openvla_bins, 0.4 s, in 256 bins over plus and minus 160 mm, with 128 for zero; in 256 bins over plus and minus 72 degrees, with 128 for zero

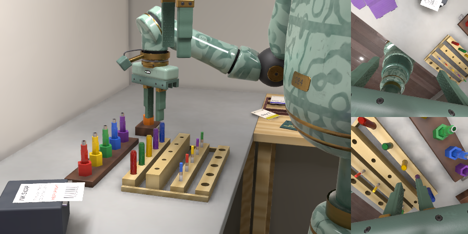R -51 -7 1155, -2 96 28, -75 -20 63, 24. L 0 -116 766, -2 96 27, -21 -27 94, 110. Base. Camera 1238, 2 -96 -28

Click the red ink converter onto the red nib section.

169 156 79 128 131 129 56 128 128 128 128 128 128 255 128 128 128
